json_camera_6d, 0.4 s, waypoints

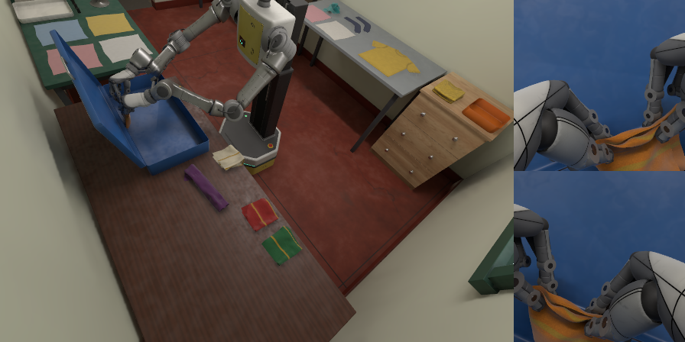R -673 -350 1139, -22 88 43, -68 18 -71, 0, tips 16 37 136, 26 53 135, 7 55 136, -11 46 63. L -627 -291 1109, -63 35 69, 68 -18 71, 0, tips 17 -40 136, 27 -54 136, 8 -55 136, -11 -46 61. Base. Camera 1776, 14 -53 -84
{"right": {"position": [-0.673, -0.350, 1.139], "rotation": [0.699, 0.450, -0.555, -0.680, 0.178, -0.712], "gripper": 0.000, "thumb": [0.016, 0.037, 0.136], "index": [0.026, 0.053, 0.135], "middle": [0.007, 0.055, 0.136], "ring": [-0.011, 0.046, 0.063]}, "left": {"position": [-0.627, -0.291, 1.109], "rotation": [-0.373, -0.919, 0.129, 0.679, -0.176, 0.713], "gripper": 0.000, "thumb": [0.017, -0.040, 0.136], "index": [0.027, -0.054, 0.136], "middle": [0.008, -0.055, 0.136], "ring": [-0.011, -0.046, 0.061]}, "base": [0.000, 0.000, 0.000]}

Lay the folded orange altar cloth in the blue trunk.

{"right": {"position": [-0.641, -0.335, 1.220], "rotation": [0.684, 0.448, -0.576, -0.712, 0.235, -0.662], "gripper": 0.000, "thumb": [0.018, 0.051, 0.133], "index": [0.024, 0.049, 0.134], "middle": [0.007, 0.049, 0.133], "ring": [-0.011, 0.045, 0.063]}, "left": {"position": [-0.595, -0.276, 1.190], "rotation": [-0.396, -0.912, 0.104, 0.712, -0.234, 0.663], "gripper": 0.000, "thumb": [0.019, -0.059, 0.130], "index": [0.024, -0.045, 0.133], "middle": [0.006, -0.046, 0.133], "ring": [-0.011, -0.046, 0.061]}, "base": [0.000, 0.000, 0.000]}
